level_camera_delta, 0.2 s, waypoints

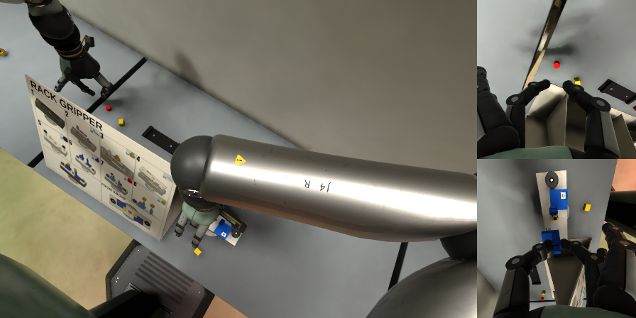R -13 579 90, 0 100 -1, -52 -1 -85, 8, tips 0 -14 144, 23 78 145, 0 12 146, -23 78 145. L -366 637 450, -1 100 -8, 99 0 -15, 19, tips 0 19 145, 23 -102 129, 0 -18 146, -23 -102 129. Base. Camera 1582, 11 93 36, 99 -11 0

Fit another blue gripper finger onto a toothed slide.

R499508500499500501492t500513494i500499500m500479490r500500500 L499500500500500500501t500500500i500500500m500499500r500500500 B500500500
